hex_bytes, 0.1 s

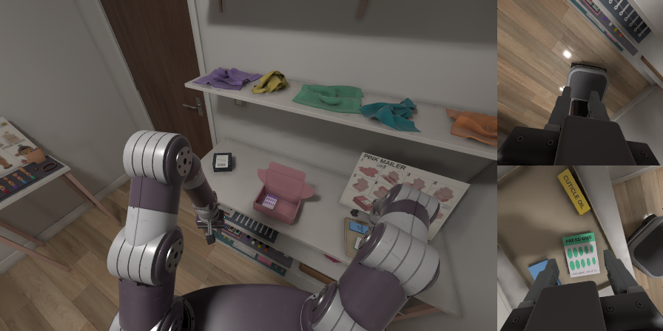R 535 790 330, 19 97 -16, -60 -1 -80, 74. L -136 690 336, 0 100 4, 100 0 1, 30. Base. Camera 858, 0 70 72, 100 0 0

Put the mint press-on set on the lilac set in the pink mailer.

7D87F887480E803805378800800800800800800AE1800800800
